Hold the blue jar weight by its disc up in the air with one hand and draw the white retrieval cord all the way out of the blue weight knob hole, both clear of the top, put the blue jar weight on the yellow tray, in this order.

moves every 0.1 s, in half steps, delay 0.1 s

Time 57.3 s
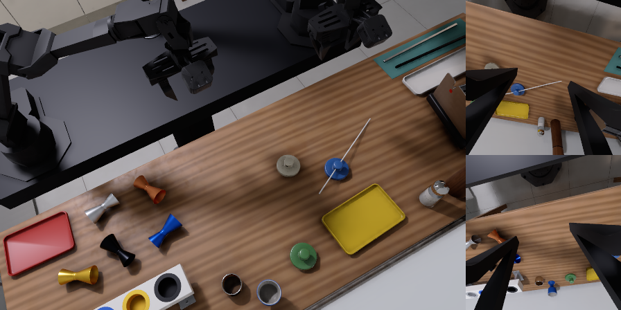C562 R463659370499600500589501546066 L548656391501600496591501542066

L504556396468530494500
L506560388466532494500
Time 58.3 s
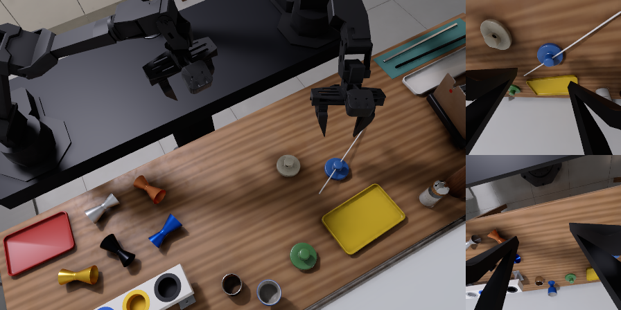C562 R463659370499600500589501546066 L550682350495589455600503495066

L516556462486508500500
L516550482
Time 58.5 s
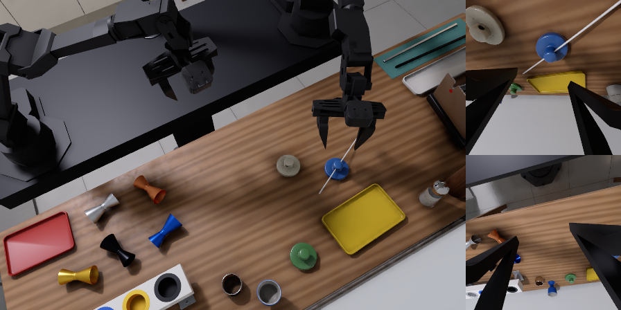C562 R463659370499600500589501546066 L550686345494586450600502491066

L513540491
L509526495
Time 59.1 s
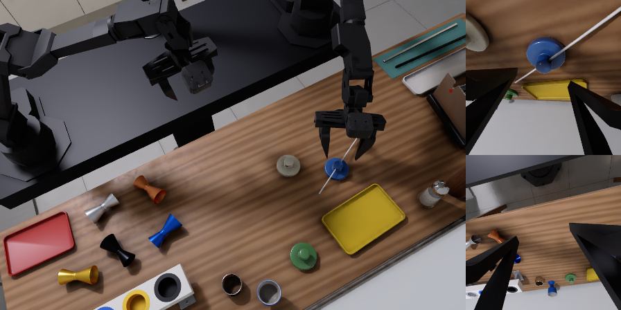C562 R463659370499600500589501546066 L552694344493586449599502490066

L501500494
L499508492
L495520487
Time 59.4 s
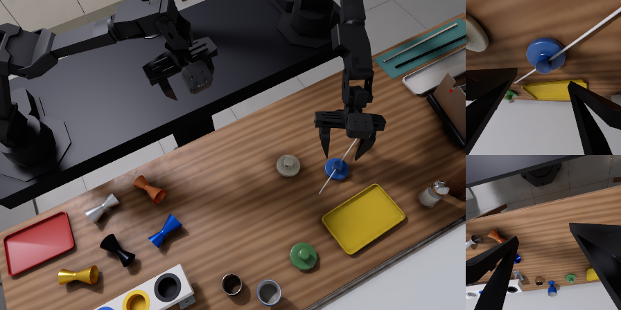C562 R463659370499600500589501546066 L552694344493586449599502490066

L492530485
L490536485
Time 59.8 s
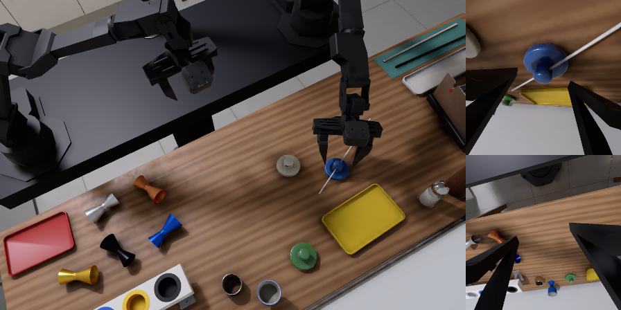C562 R463659370499600500589501546066 L551700342493586449599502490066

L494536495
L496528498
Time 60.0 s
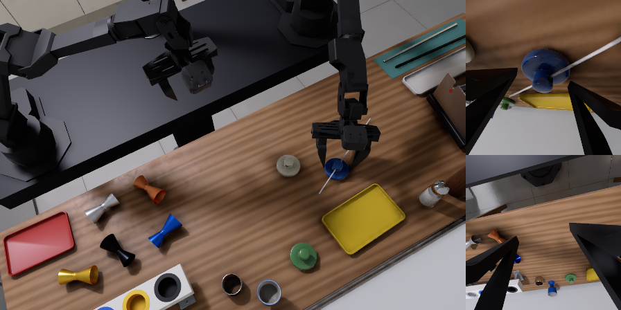C562 R463659370499600500589501546066 L551703342493586449600502490066

L496518500
L496508498
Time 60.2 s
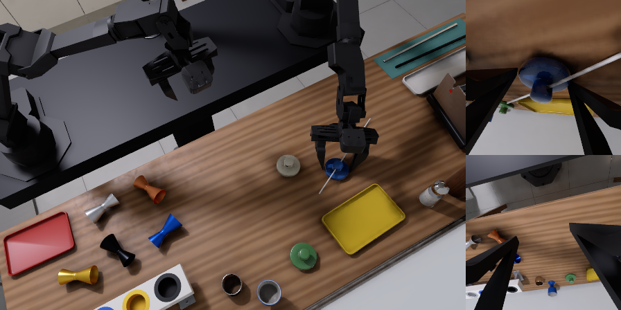C562 R463659370499600500589501546066 L551706342493586449600502490066

hold
hold
L496506500498500500484
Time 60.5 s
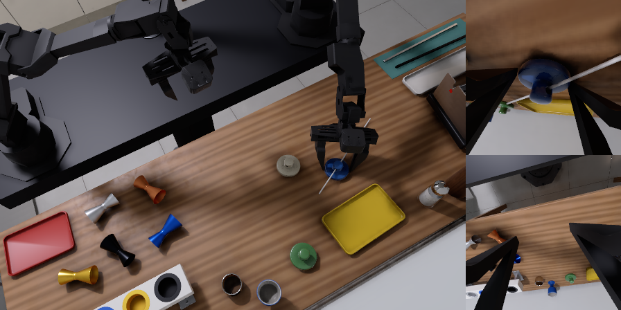C562 R463659370499600500589501546066 L551706341493585448600502490066

hold
hold
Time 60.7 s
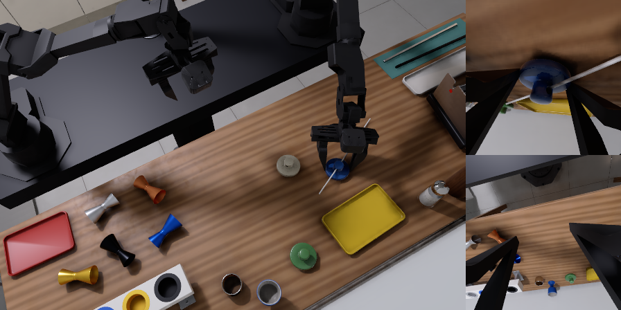C562 R463659370499600500589501546066 L551706341493585448600502491059

hold
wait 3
R501478494501504492496 L496500504504502498500
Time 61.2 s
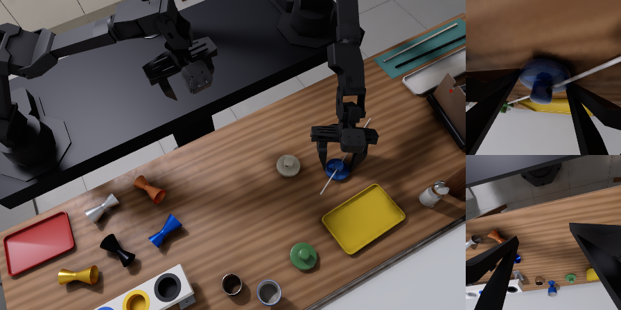C562 R463659370499600500589501546066 L551706341494585447600502491059

R506476485503510488493 L497494506511502493500
R515476470506520481500 L499482508519502488500
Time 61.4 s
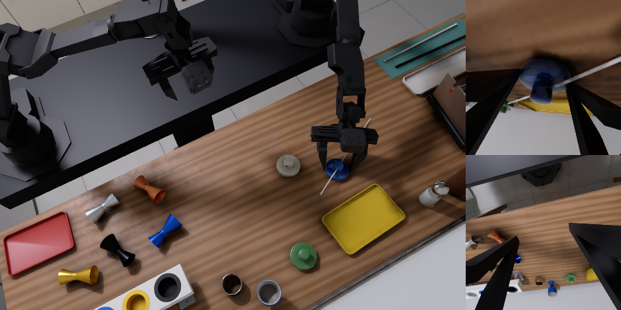C562 R463659370499600500589501546062 L551706341494585447600502491059

R523474456511528475496 L503468508526502481500
R528468447513536469500 L505446507527502479500
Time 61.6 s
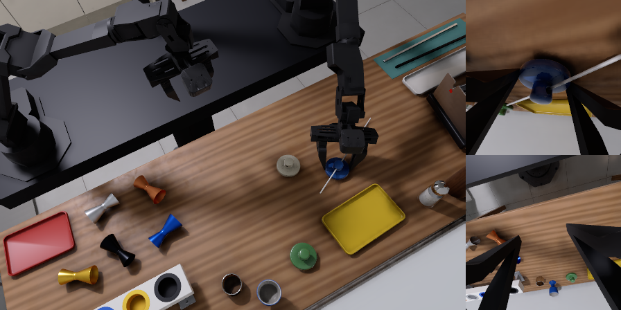C562 R464659369501600502590499543059 L551706342495587451600500491059

R531458441514540465496 L506422501522500480500
R531450439514542463500 L494400497514500485500
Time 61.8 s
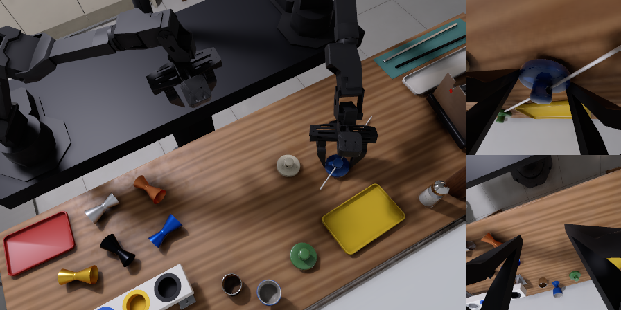C562 R467661365505600505594493534055 L552704344500592460599496490059

R529448437514542463496 L478386496505500491500
R527448437514542463500 L450384494
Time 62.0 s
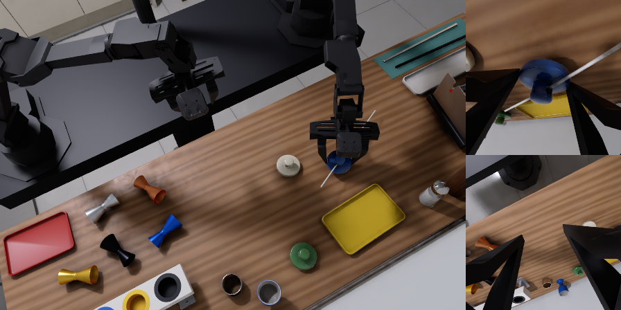C562 R470661361513599507596486523051 L552699344504594466599492490059

R527448437514542461497 L424380494490500499500
R529444437514542461500 L400376493484498500500
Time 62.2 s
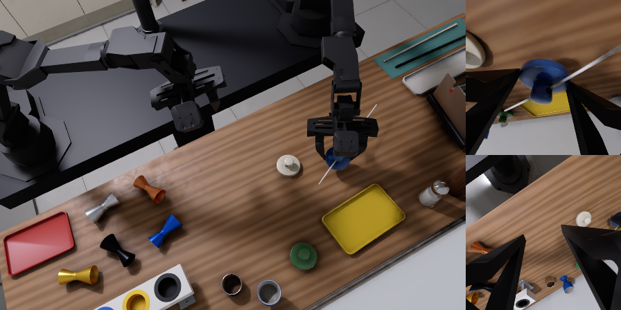C562 R473661356520597509597479511047 L550695345506595470599490490059

R529442437514542461496 L386374491482498502500
R531442435512542463500 L378376492479498504500
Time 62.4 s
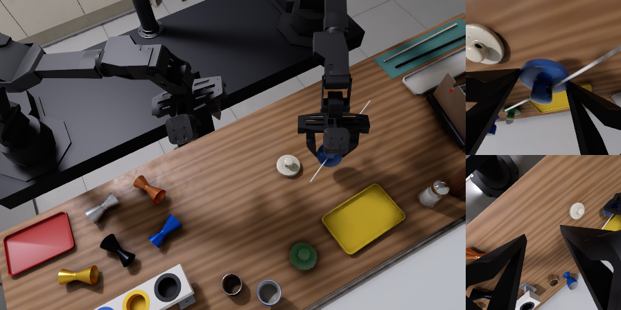C562 R476661351529595511596471499044 L543691345507595470599490490059

R531442435512542463496 L376380494
R531442435512542463500 L378382496481500504500
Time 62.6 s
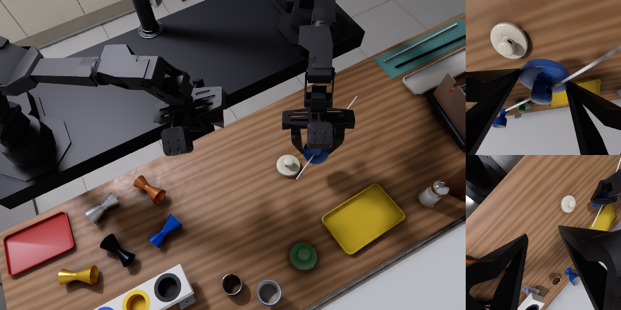C562 R479660346537592511593465486040 L534686344507595469599490492059

R533444435512542463500 L385388499481500504500
R533444435512540463500 L405404500
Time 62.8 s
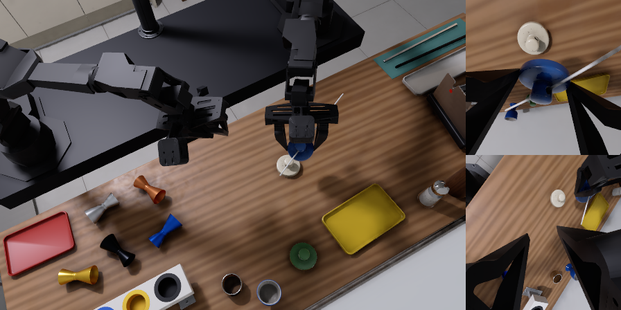C562 R482660341544589509588459475036 L525680344506594466599490492059

R533450437512540465500 L430424500
R536464446510534469500 L458446499490500503500
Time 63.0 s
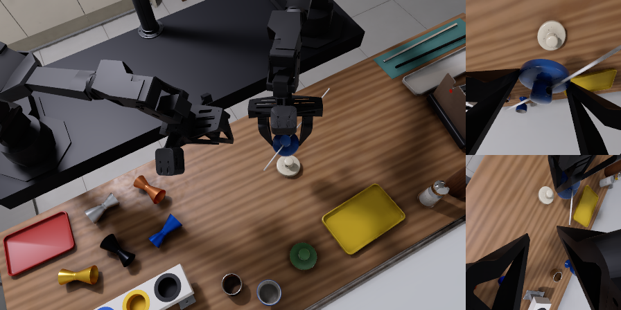C562 R485658336552585507581454463036 L517674344506593464599491493059

R537482458509526475497
R535498474504516482497
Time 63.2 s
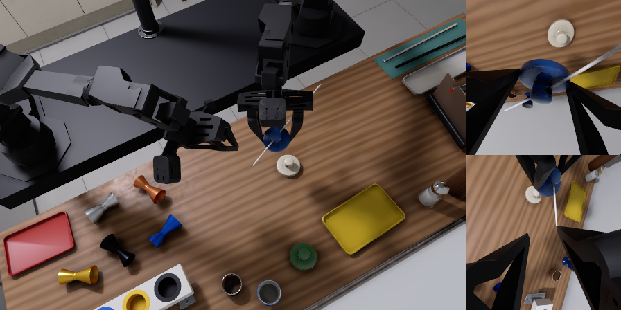C562 R487657331559581504573449454036 L512670345505592462599491493059

R532514485503510490497 L496476496
R523510492501506494497
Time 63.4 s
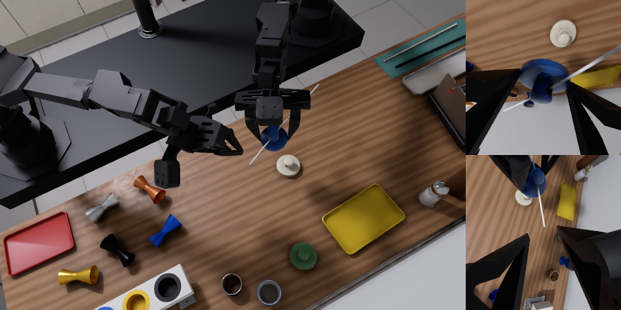C562 R490657329563578502567446449036 L512670345505592462599491493059

hold
hold
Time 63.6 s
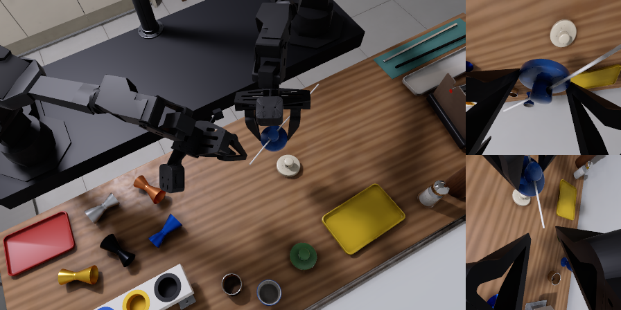C562 R492660328563577502566447447033 L512670345505592462599491493059

hold
hold
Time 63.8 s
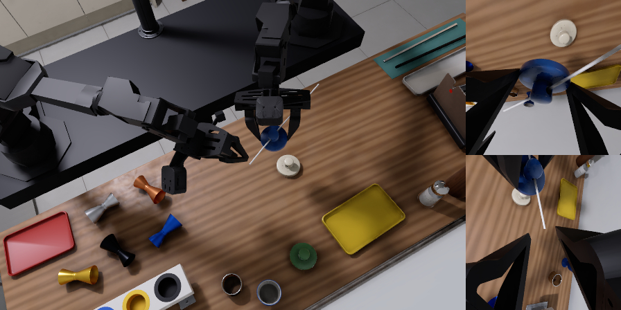C562 R492661328563577502566447447033 L512670345505592462599491493059

hold
R512482503
R517486506499502494500
R527496509501504494500
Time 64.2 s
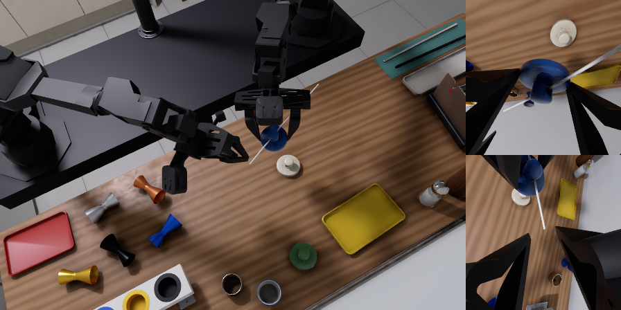C562 R493661328563577501566447447033 L512670345505592462599491493059

R535502510
R537508508
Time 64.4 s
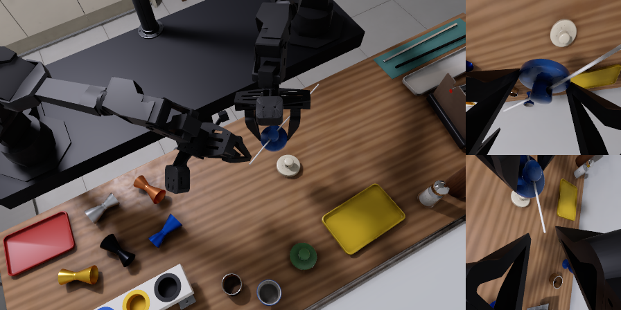C562 R494662329563577501565447446033 L512670345505592462599491493059

R536508504499502494500
R528502501
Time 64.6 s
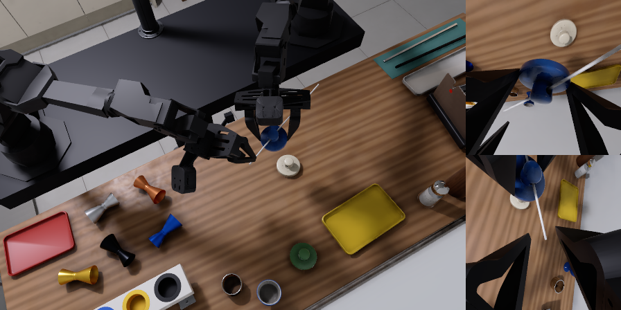C562 R497664329563577501565448445033 L512670345505592462599491493059

R522496500499502494467
R516488500
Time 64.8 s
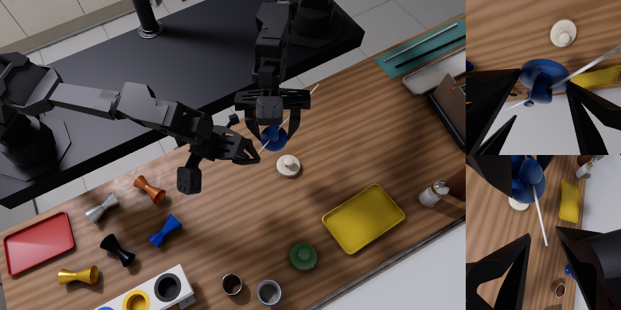C562 R498666329563577501565448445032 L512670345505592462599491493059

hold
hold
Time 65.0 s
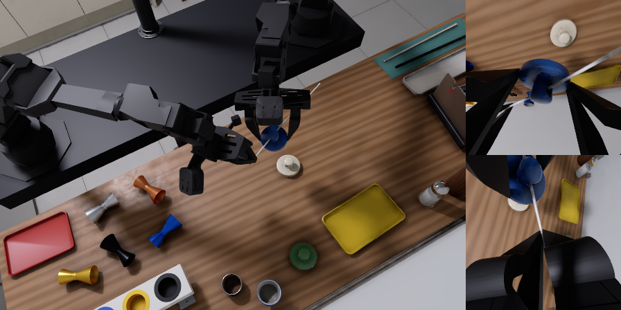C562 R499667329563577501565448444001 L512670345505592462599491493059

hold
hold
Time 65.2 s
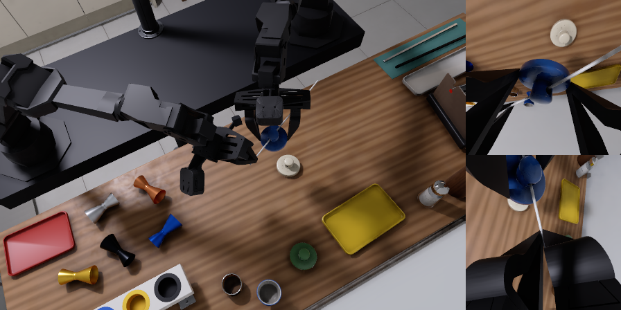C562 R499667329563577501565448444001 L512670345505592462599492493059

hold
hold
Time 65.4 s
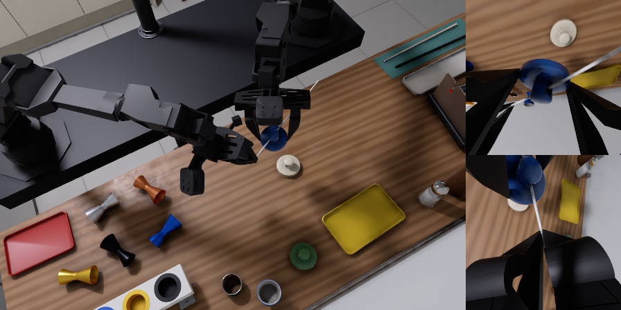C562 R499667329563577501565448444001 L511670345505592462599492493059

hold
hold
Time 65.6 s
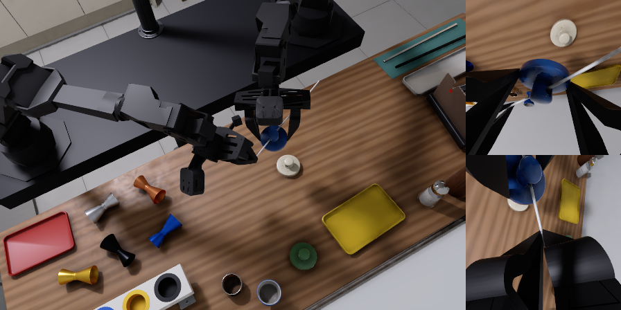C562 R499667329563577501565448444001 L511670345505592462599492493059

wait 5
R501478494
R495480487
R485478474
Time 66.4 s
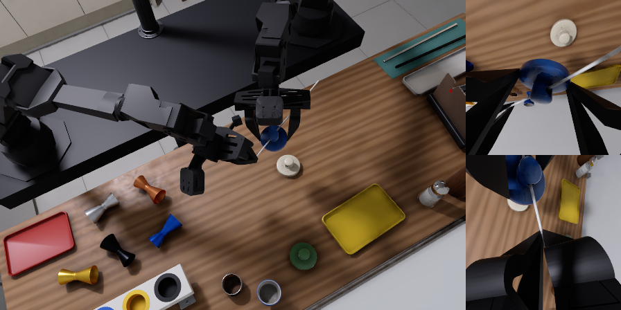C562 R500667329564577501565448444001 L511670345505592462599492493059

R472474461499500494500
R460464445499500492500
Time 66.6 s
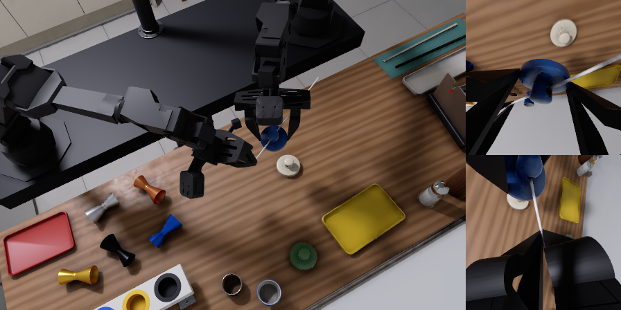C562 R499669328563578501565448445001 L511670345505592462599492493059

R449446434497500488500
R442430425498500484500
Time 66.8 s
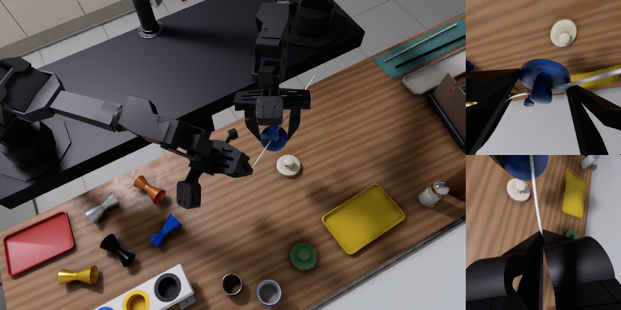C562 R496672324562579503566450445001 L511670345505592462599492493059

R437424418498500484500
R433426414498500484500
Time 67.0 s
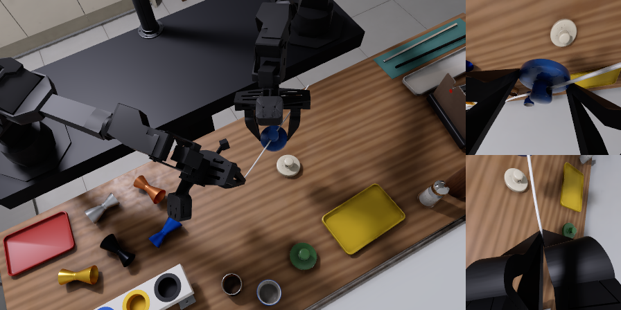C562 R492672318563578503566449445001 L511670345505592462599492493059

R431430412500500484500
R429430414500498484500
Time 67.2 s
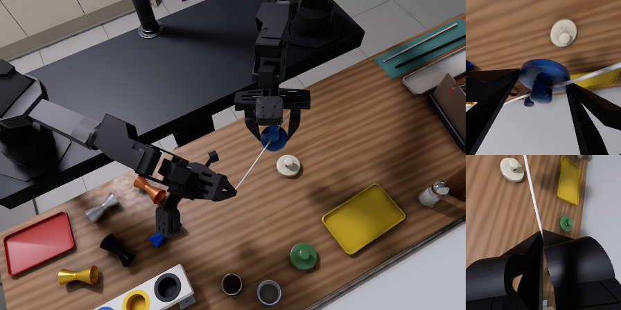C562 R487671311564577504565448445001 L511670345505592462599492493059

R429432416
R429434416498498486500
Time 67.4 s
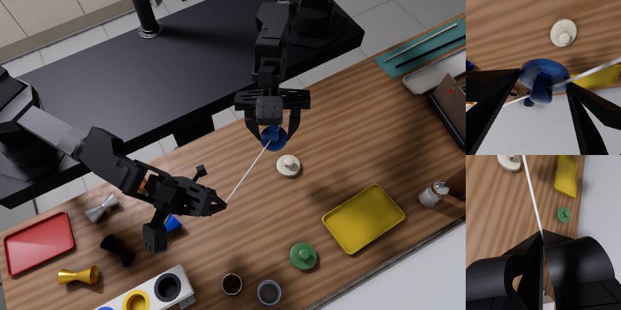C562 R482670304565575505565448445001 L511670345505592462599492493059

R431434416498498486500
R431436418
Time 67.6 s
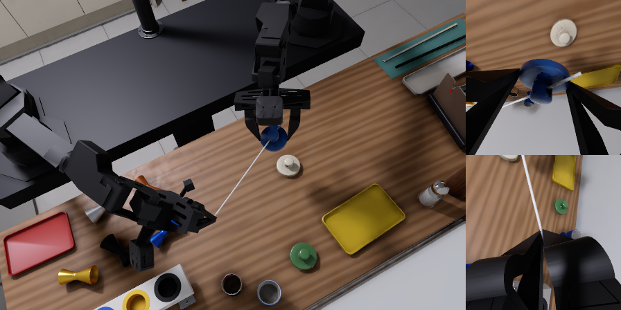C562 R477669297566575506564447445001 L511670345505592462599492493059

R432436422497500488500
R445436436495500487500
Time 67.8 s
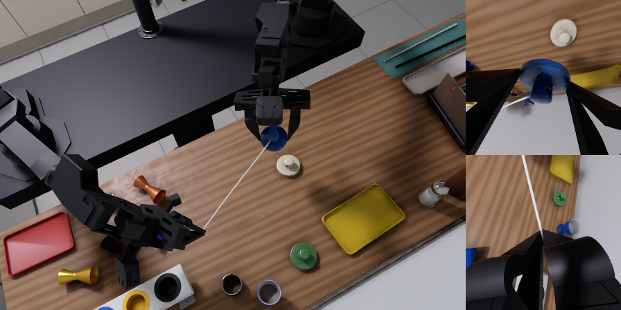C562 R472669291567574507564447444001 L511670345505592462599492493059

R459438451
R475442471
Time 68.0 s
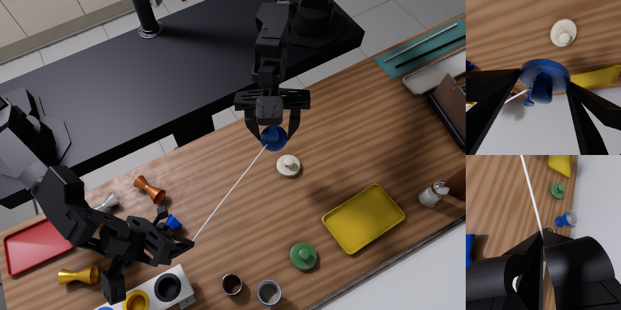C562 R467668286568573507563447444001 L511670345505592462599492493059

hold
hold
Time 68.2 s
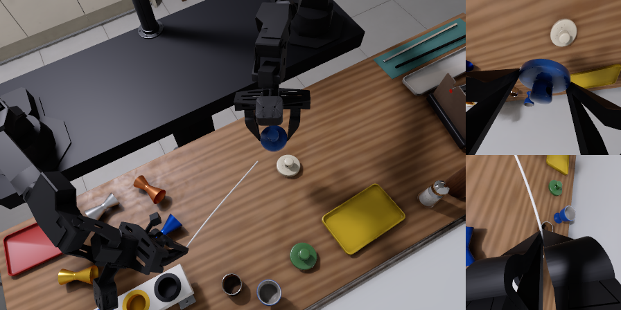C562 R465667283568573507563446444001 L511670345505592462599492493059

hold
hold
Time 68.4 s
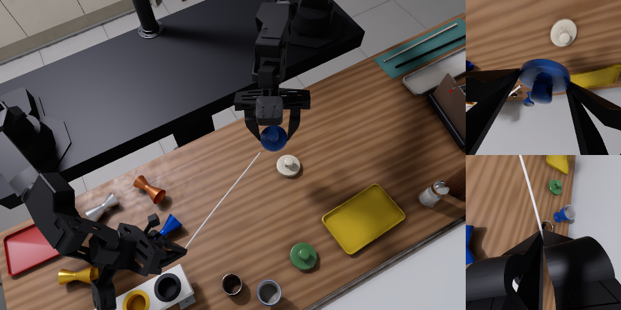C562 R465667283568572507563446444001 L511670345505592462599492493059

hold
hold
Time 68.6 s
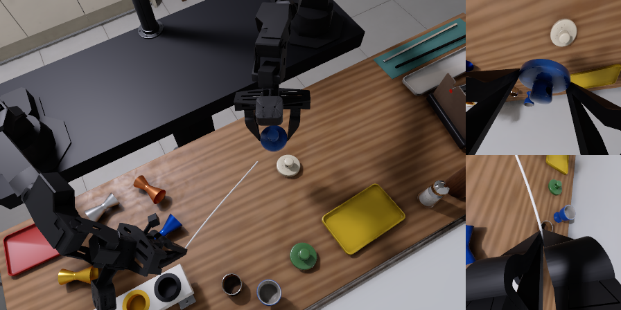C562 R465667283568572507563446444001 L511670345505592462599492493059

hold
hold
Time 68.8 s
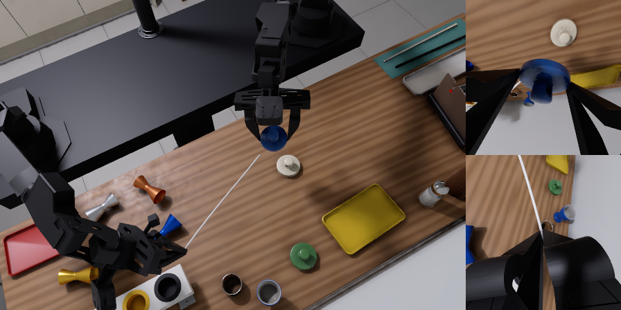C562 R465667283569572507563446444001 L511670345505592462599492493059

hold
hold
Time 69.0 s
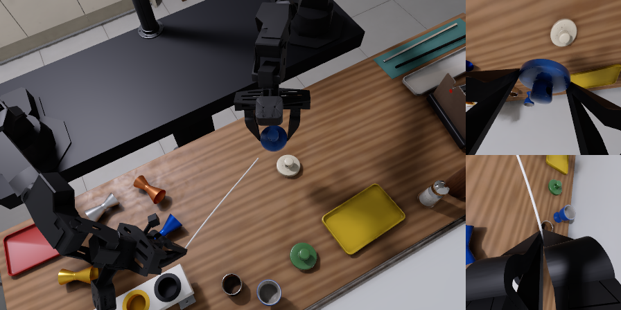C562 R465667283569572507563446444001 L511670345505592462599492493059

hold
hold
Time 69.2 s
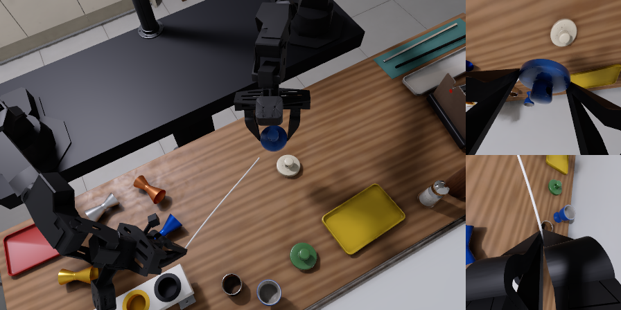C562 R465667283569572507563446444001 L511670345505592462599492493059

hold
hold
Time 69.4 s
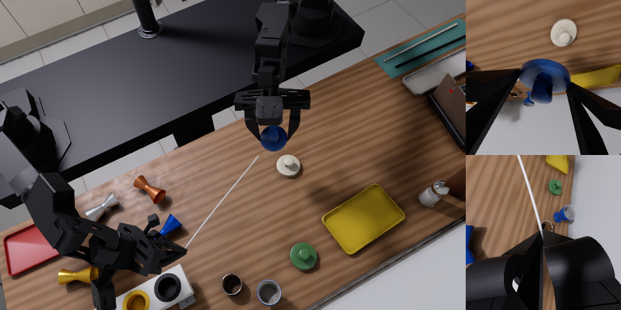C562 R465667283569572507563446444001 L511670345505592462599492493059

hold
hold
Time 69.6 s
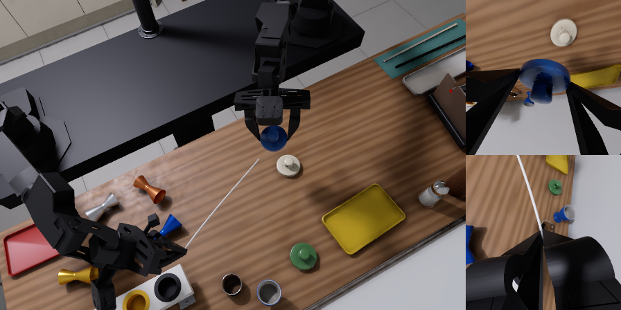C562 R465667283569572507563446444001 L511670345505592462599492493059

hold
hold
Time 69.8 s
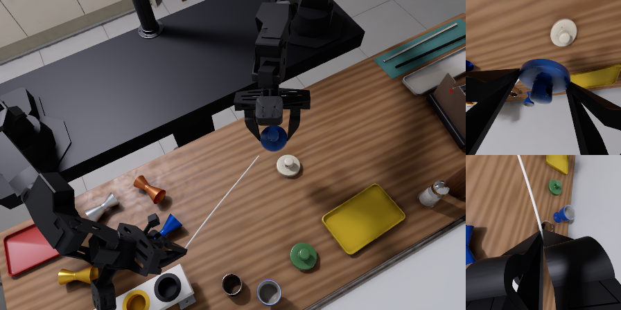C562 R465667283569572507563446444001 L511670345505592462599492493059

hold
hold
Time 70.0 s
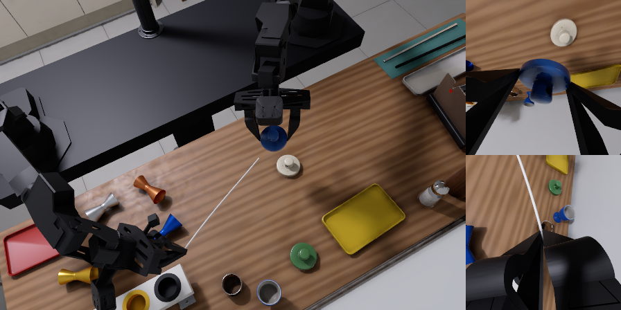C562 R465667283569572507563446444001 L511670345505592462599492493059

hold
hold
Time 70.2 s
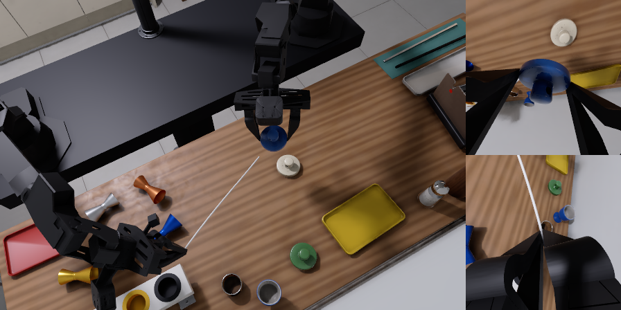C562 R465667283569572507563446444001 L511670345505592462599492493059

hold
hold
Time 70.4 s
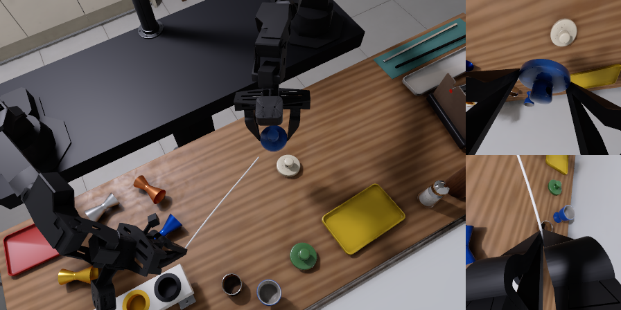C562 R465667283569572507563446444001 L511670345505592462599492493059

R507458513496498496500 L511484487
R517466526498498498500 L529492477494498503500
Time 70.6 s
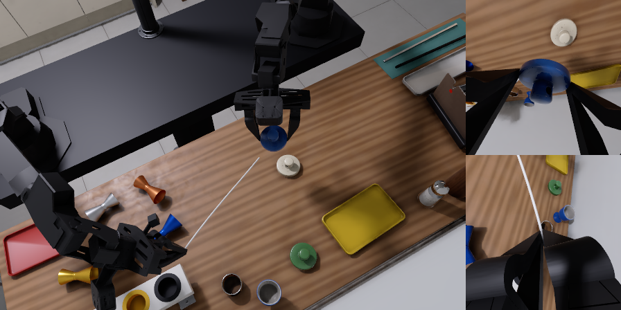C562 R465667283569572507563446444001 L511670345505592462599492493059

R532480552504496504500 L557502458491498505500
R546496576507496511500 L581512441487498507500
